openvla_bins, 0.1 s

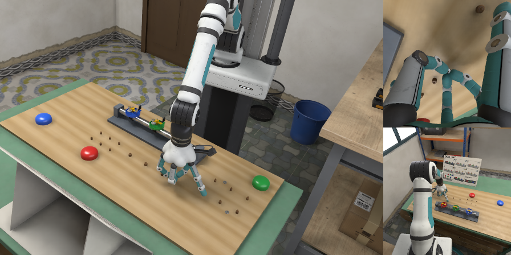R -50 161 1102, -12 80 58, -79 28 -55, 7, tips 0 -10 133, 101 -33 139, 7 10 133, -7 9 133, -102 -33 138. Base. Camera 812, 12 -80 -58

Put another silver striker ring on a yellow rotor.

125 107 132 130 116 119 0 128 128 128 128 128 128 128 128 128 128 128 128 128 128 128 128 128 128
